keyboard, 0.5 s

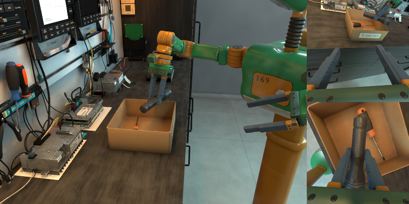R -1 387 818, -20 95 -26, -82 -1 58, 28. L 255 316 562, -77 43 47, 33 -35 87, 80. Camera 519, -1 43 90, 100 1 0

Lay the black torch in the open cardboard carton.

R> a1 s28 i1 q20 j1 x27
